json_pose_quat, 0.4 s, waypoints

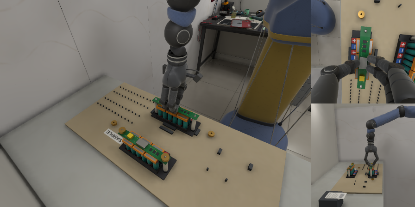R 729 -472 117, 0 -1 -100, 99 -12 0, 18, tips 0 -20 176, 15 20 178, -15 20 178. Base. Camera 1147 -312 529, -64 -37 -67, -46 88 -5
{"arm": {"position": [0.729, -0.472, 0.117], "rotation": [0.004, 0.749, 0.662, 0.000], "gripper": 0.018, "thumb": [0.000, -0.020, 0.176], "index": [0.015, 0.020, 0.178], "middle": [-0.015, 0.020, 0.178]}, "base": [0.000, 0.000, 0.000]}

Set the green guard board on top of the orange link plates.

{"arm": {"position": [0.729, -0.472, 0.111], "gripper": 0.003, "thumb": [0.000, -0.015, 0.174], "index": [0.015, 0.015, 0.177], "middle": [-0.015, 0.014, 0.176]}}
